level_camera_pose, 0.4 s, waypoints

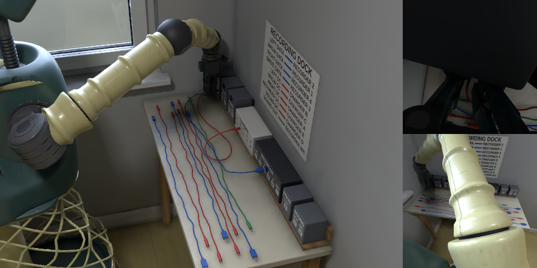R 37 1075 1832, -1 100 0, 26 0 -97, 19. Base. Camera 1904, 0 59 81, 100 0 0
R509769708499600500526500403019 B500500500

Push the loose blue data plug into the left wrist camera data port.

R499765713500600500526500403024
